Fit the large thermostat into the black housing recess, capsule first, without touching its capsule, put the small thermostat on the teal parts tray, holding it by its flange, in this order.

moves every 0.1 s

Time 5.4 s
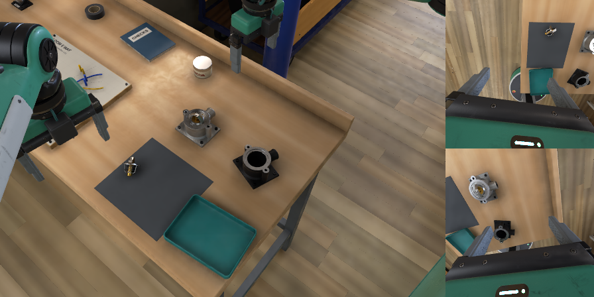C555 R516653418501600500572499569106e609603413 L437635340500600500576500565110e434592247

R462529488500496501460
R462529488500496501470
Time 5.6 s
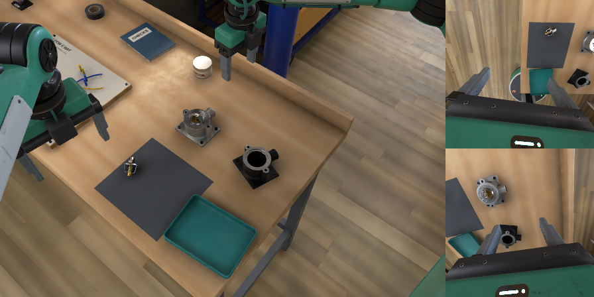C555 R508660416501600500570500571073e601606411 L437635340500600500576500565110e434592247

R463529488501496500463
R463530488501496501500
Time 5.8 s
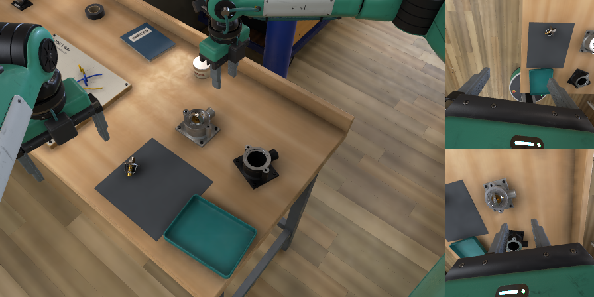C555 R497668413501600500567499574036e593609409 L437635340500600500576500565110e434592247

R464531489500496501500
R470530491500497501500
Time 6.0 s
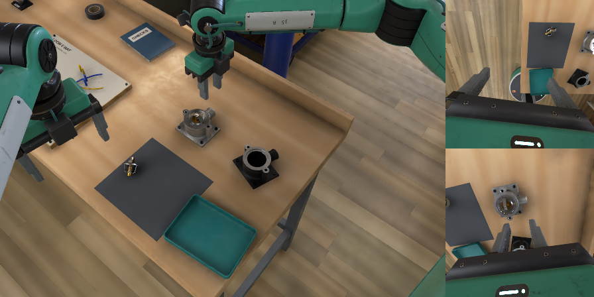C555 R490675410501600500565500576036e585613405 L437635340500600500576500565110e434592247

R477527492500498501500
R484521494
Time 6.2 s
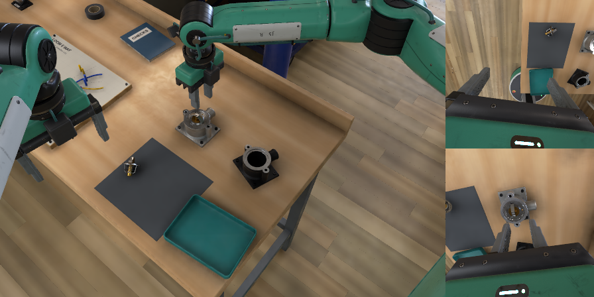C555 R485681409500600499564500577036e579616403 L437635340500600500576500565110e434592247

R490514497501499501500
R496507498
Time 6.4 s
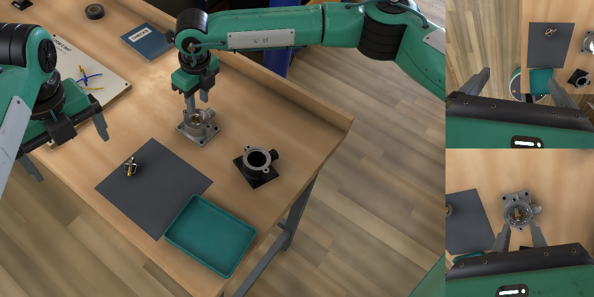C555 R483684408500600500564500577036e577618401 L437635340500600500576500565110e434592247

R500502499
R501499500500500500500
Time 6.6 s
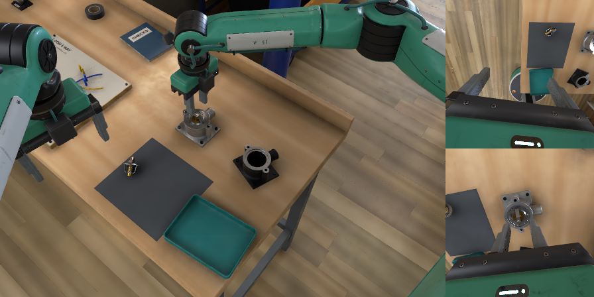C555 R483684408500600500564500577036e576619401 L437635340500600500576500565110e434592247

hold
R501499499500500500497
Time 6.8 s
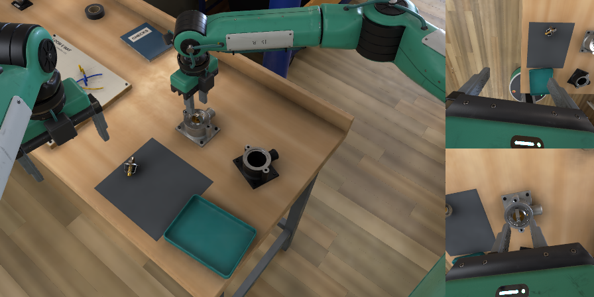C555 R483684408500600500564500577034e576619401 L437635340500600500576500565110e434592247

R501503499
R500508499500500500495
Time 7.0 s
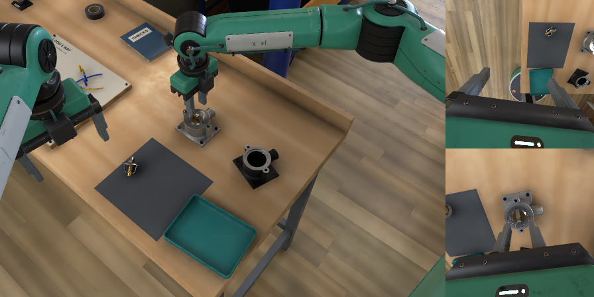C555 R483685408500600500564500577028e576619401 L437635340500600500576500565110e434592247

R500513499
R500516499500500500496
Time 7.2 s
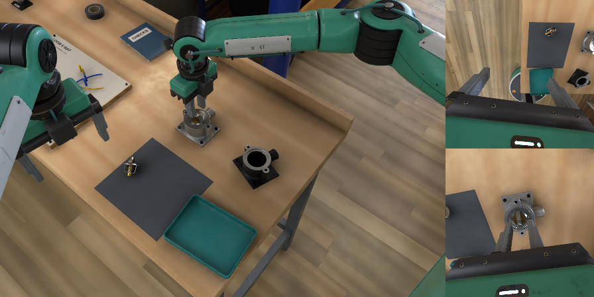C555 R482688408500600500564500577024e575620400 L437635340500600500576500565110e434592247

R500516499
R501513499
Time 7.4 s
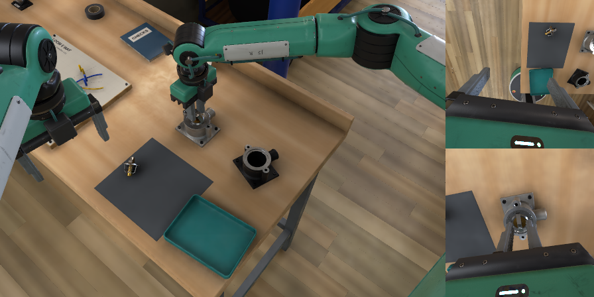C555 R482691408501600500563500577024e575622399 L437635340500600500576500565110e434592247

R501508500
hold
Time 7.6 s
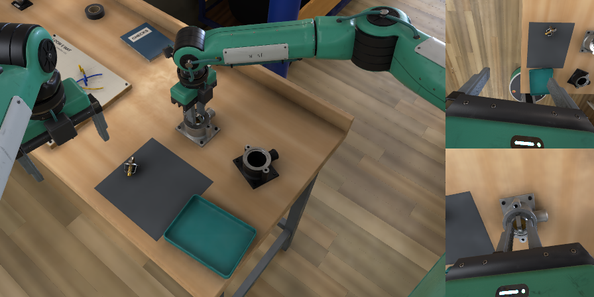C555 R482693408501600500563500577024e574623399 L437635340500600500576500565110e434592247

hold
R502499499500500501476
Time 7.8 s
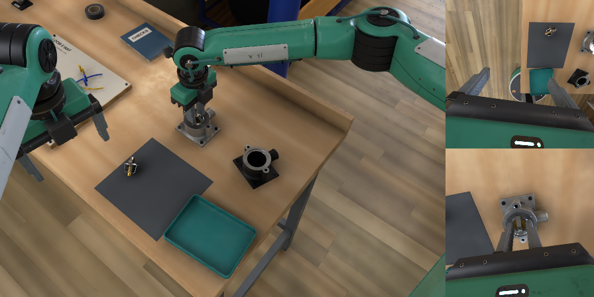C555 R482693408500600500563500577024e574624399 L437635340500600500576500565110e434592247

hold
hold
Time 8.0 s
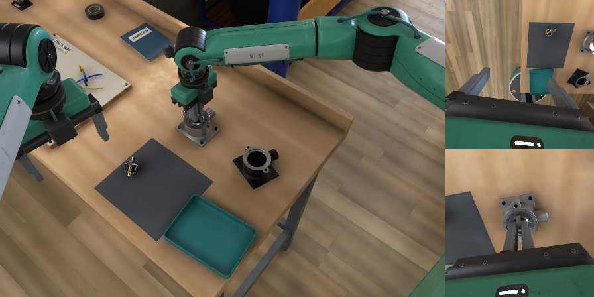C555 R482693408500600500563500577007e575624399 L437635340500600500576500565110e434592247

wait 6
R503498499
hold
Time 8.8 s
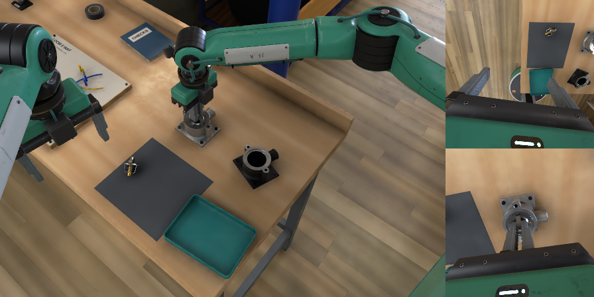C555 R482693408499600500563500577007e575624400 L437635340500600500576500565110e434592247

hold
R502497500
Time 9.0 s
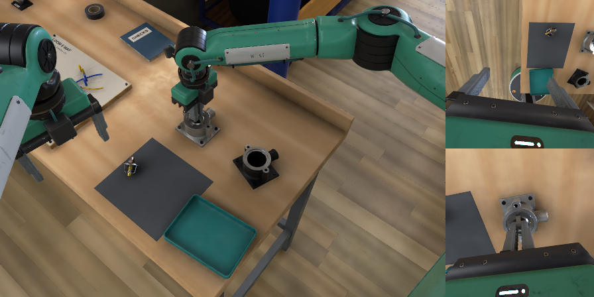C555 R482693408499600500563500577007e575623400 L437635340500600500576500565110e434592247

R502492500
R503484499
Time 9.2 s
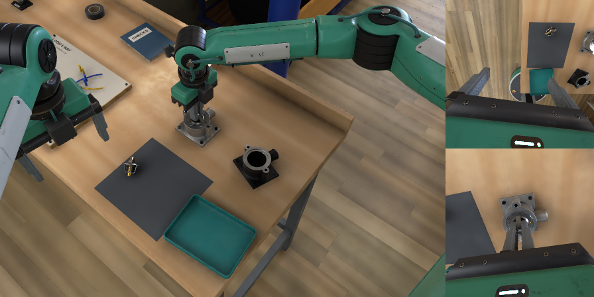C555 R482692408500600500563500577007e575623400 L437635340500600500576500565110e434592247

R503473499
R505465497
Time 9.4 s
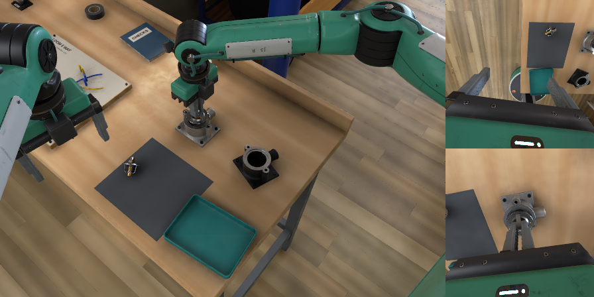C555 R482687408500600500563500577007e576620400 L437635340500600500576500565110e434592247

R518471485
R533482473
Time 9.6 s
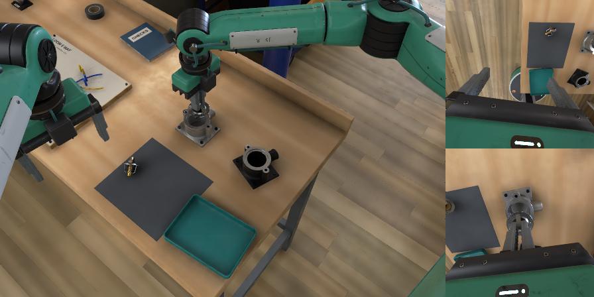C555 R485680405499600500564500577007e580617403 L437635340500600500576500565110e434592247

R542492468
R543497466499500499500e531497513
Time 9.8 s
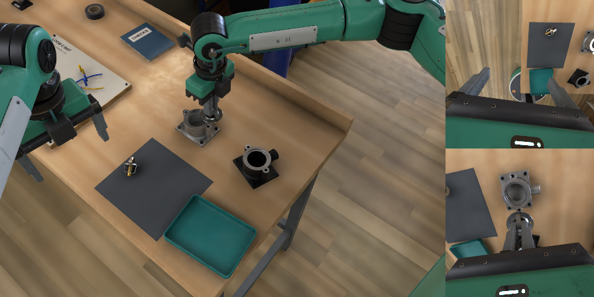C555 R494679398499600501563500577007e588616407 L437635340500600500576500565110e434592247

R543500465e530497511
R542501465
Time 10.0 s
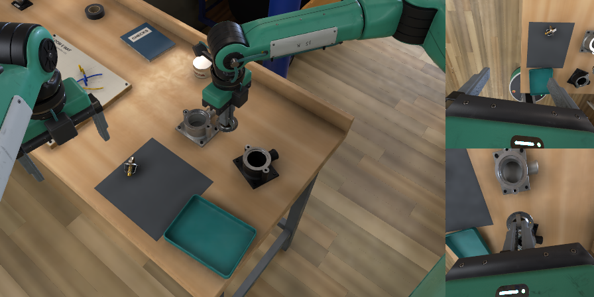C555 R503679391500600500563500577007e595615409 L437635340500600500576500565110e434592247

R538504468
R532507473
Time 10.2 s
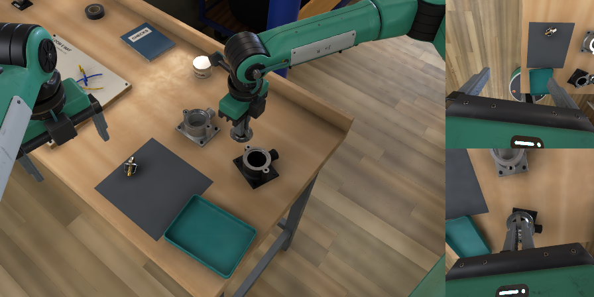C555 R511679384500600500563500577007e601615411 L437635340500600500576500565110e434592247

R523508481
R515506488
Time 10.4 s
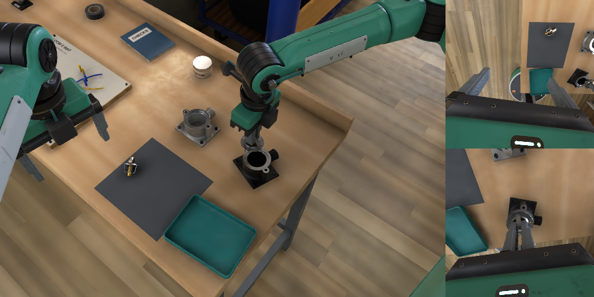C555 R516681380500600500563500577007e604616412 L437635340500600500576500565110e434592247

R508503494
hold
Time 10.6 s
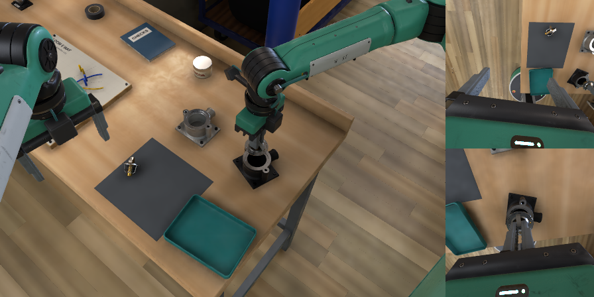C555 R518682379500600500564500577007e605616412 L437635340500600500576500565110e434592247

hold
hold
R502503497499500499500
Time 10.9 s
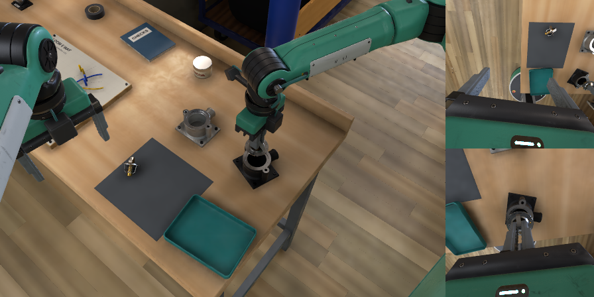C555 R518682379500600500564500577007e605617412 L437635340500600500576500565110e434592247

R504508495498500498500
R504515496497500496500
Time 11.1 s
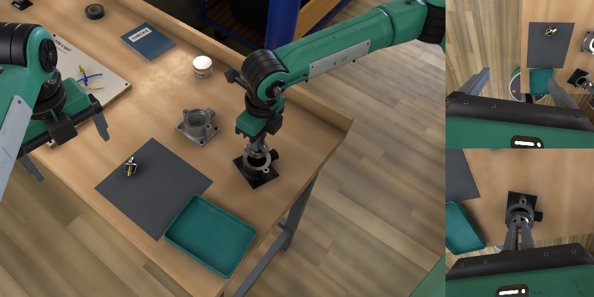C555 R518683378501600499564500577007e605618412 L437635340500600500576500565110e434592247

R502519498496500496500
R501517499497500496500
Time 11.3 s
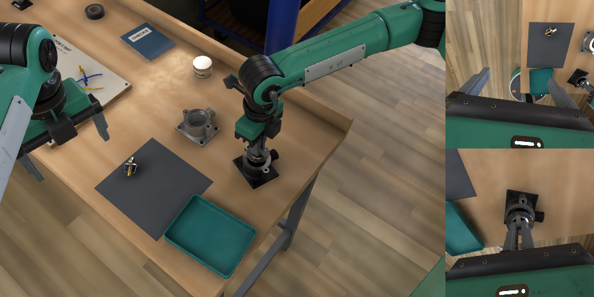C555 R519688378505600495564500577007e603620411 L437635340500600500576500565110e434592247

R502513499
R501507499
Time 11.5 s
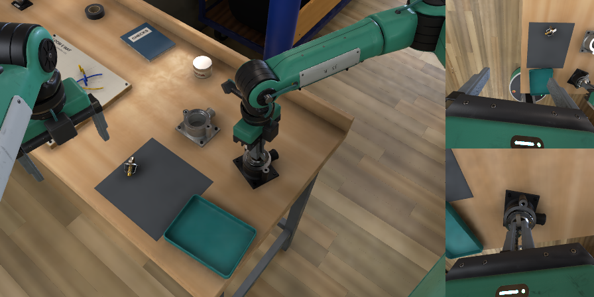C555 R519691378507600494564500577007e602622411 L437635340500600500576500565110e434592247

R501504500500500500500
R500502501500500501500
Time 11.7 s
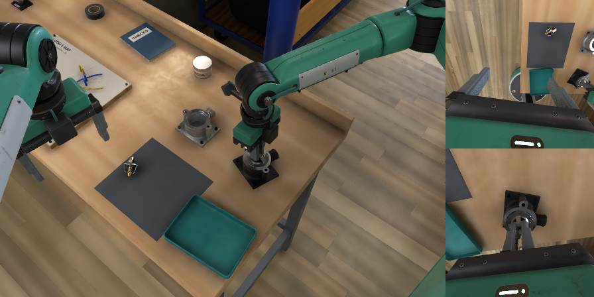C555 R519692378507600494564500577007e602622411 L437635340500600500576500565110e434592247

R499501501501500502500
R500500501502500503500
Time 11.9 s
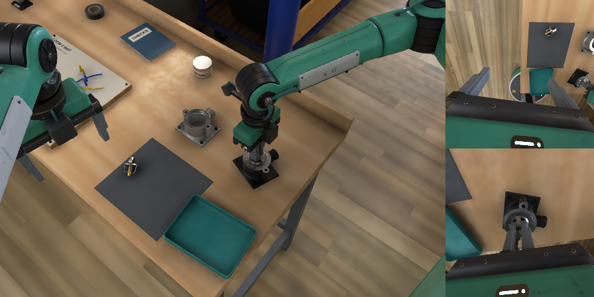C555 R518693378506600495564500577007e603622411 L437635340500600500576500565110e434592247

R501501500503500504500
R501501500504500504500
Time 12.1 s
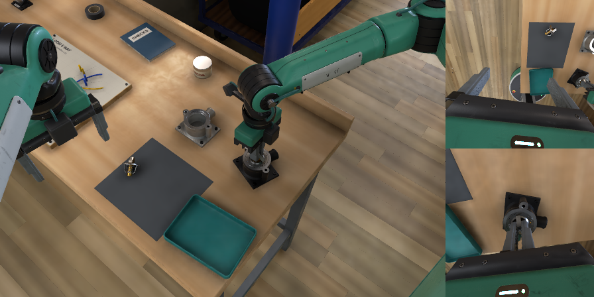C555 R519693378503600497563501577007e604622411 L437635340500600500576500565110e434592247

R501502499503500504500
R501501499502500502500
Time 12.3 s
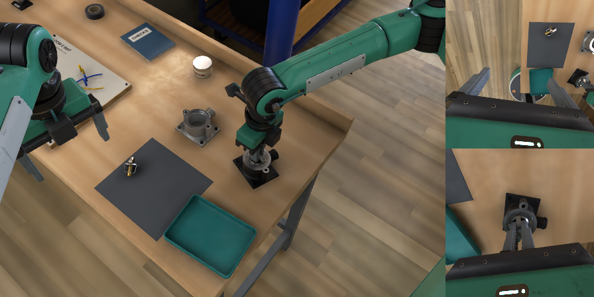C555 R519693378500600499563500577007e605622411 L437635340500600500576500565110e434592247

hold
hold
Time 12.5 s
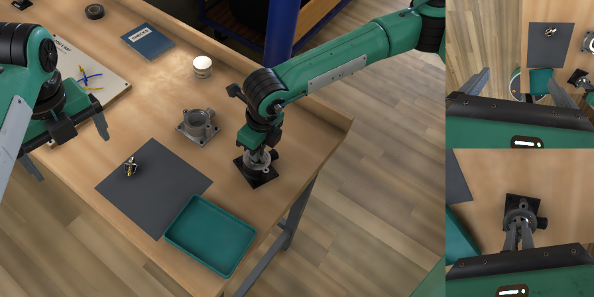C555 R519693378500600500563500577007e605622411 L437635340500600500576500565110e434592247

hold
R501501500500500500518
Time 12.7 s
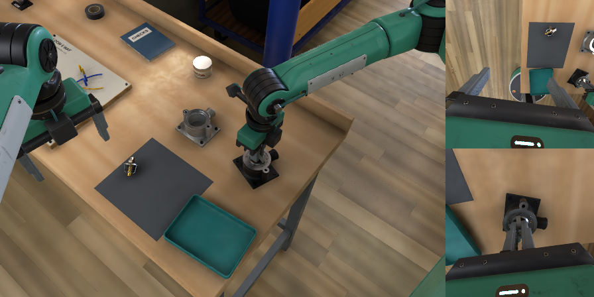C555 R519693378500600500563500577007e605622411 L437635340500600500576500565110e434592247

hold
hold
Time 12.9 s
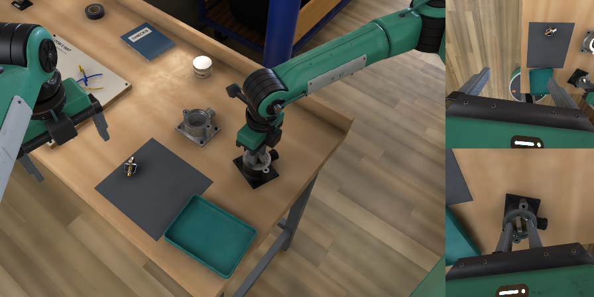C555 R519694378500600500563500577025e605623411 L437635340500600500576500565110e434592247

hold
hold
hold
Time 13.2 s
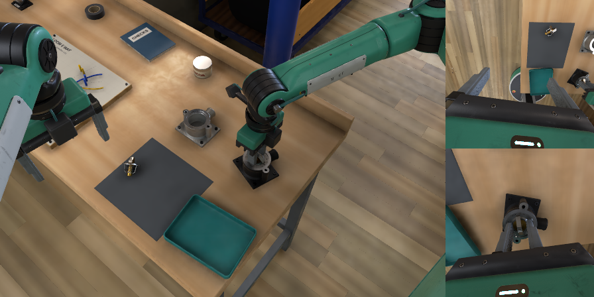C555 R519694378500600500563500577025e605623411 L437635340500600500576500565110e434592247

R501493499 L502504503500502500500
R501487499 L503510508500506500500
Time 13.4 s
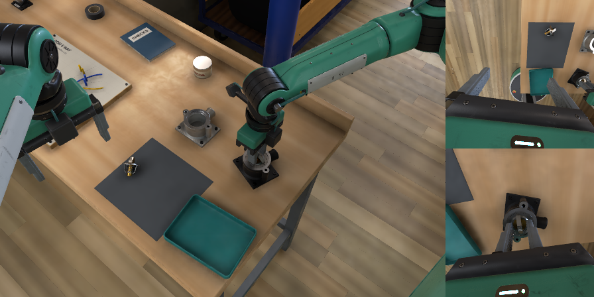C555 R519693378500600500563500577025e605622411 L437636341500600500577500564110e434592248

R502478500 L504519515500510500500
R503470502 L505525521500513500500
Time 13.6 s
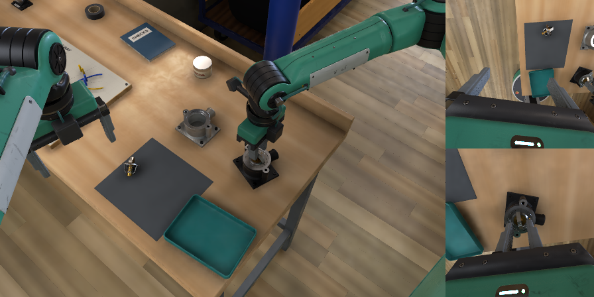C555 R519689378500600500563500577025e605620412 L438640344500600500581500558110e435594251

R509464506e509479503 L505532525500516500500
R515461511 L506537529501519501489
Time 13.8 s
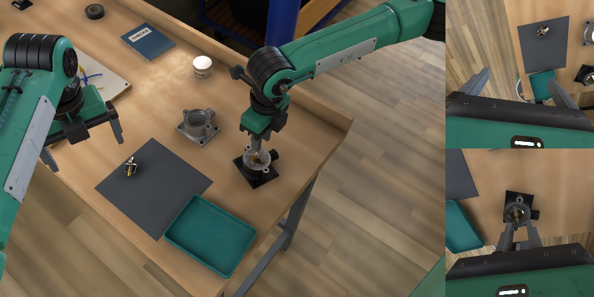C555 R521679380500600500563500577025e607616412 L439648351501600500589500546110e435597256

R522463517 L507540530501520501500
R526469521 L507541530500520500471e509520533
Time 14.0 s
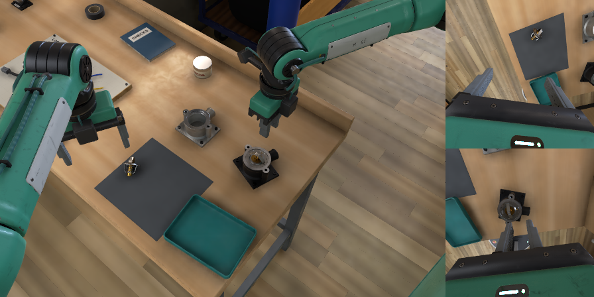C555 R526672384500600500564500577025e613612413 L440657357500600500595500532089e436601262

R525475520 L507541530500520500500e511518534
R521480516 L506541530500520501482
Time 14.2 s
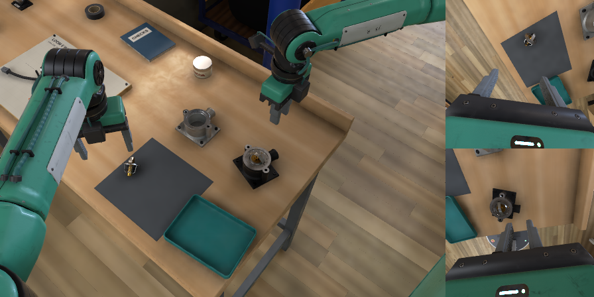C555 R531667388500600500563500577025e619609414 L442666364500600499599500517069e438605269

R515486511 L505541528501520501500
R509491507 L505541526501518500500
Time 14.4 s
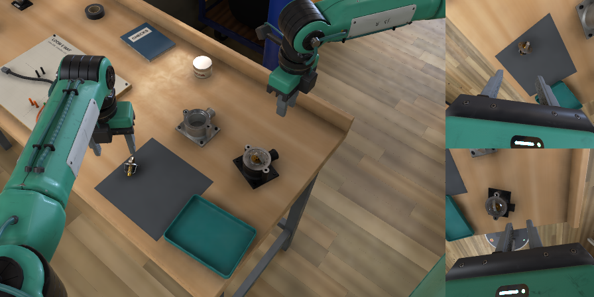C555 R533665390500600500564500577025e623608414 L442673369500600499600500506062e441610275

R504495502 L504537521501514500500
L504532516501509500500
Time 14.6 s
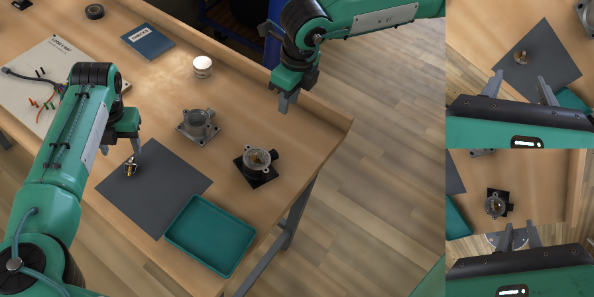C555 R534664391500600500564500577025e625607414 L443681374501600500600499495062e444615281

L502522509500505501500e510511516
L502513505500503501500
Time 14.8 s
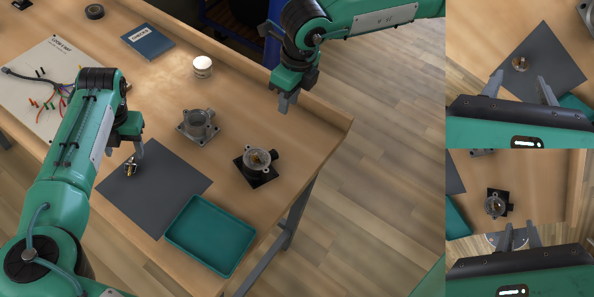C555 R534664391500600500564500577025e625607414 L444688377500600499599500490062e446617284

L501505502
hold
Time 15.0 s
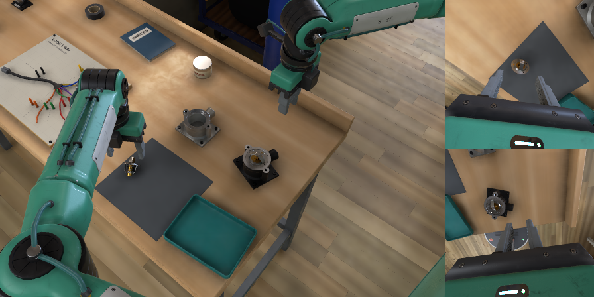C555 R534664391500600500564500577025e625607414 L444689377500600499599500489062e447618285

R500499499
hold
L501499499
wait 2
